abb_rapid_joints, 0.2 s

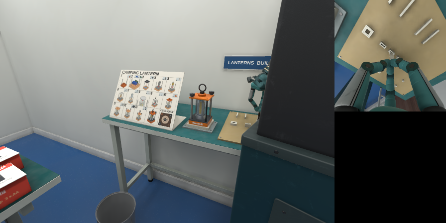R joints -27 18 79 40 -97 93, 403 244 102, 0 0 -100, 49 -87 0, 0, tips 0 -7 152, 7 4 152, -7 4 152. Torso joints 824. Base. Camera -408 41 370, 66 66 -35, 70 -72 -2
MoveAbsJ [-27.1,17.6,79.2,40.3,-96.6,92.6], vmax, fine, tool0;
g_MoveTo 0.0;
Set_thumb [0.0,-6.9,151.5];
Set_index [6.8,3.9,151.9];
Set_middle [-7.4,4.3,152.2];
Set_torso [824.5];
Set_base [0.0,0.0,0.0];

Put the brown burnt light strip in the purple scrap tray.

MoveAbsJ [-27.1,17.7,79.7,40.3,-97.1,93.0], vmax, fine, tool0;
Set_thumb [0.0,-1.4,148.8];
Set_index [-2.3,-1.0,146.7];
Set_middle [2.6,-1.2,146.6];
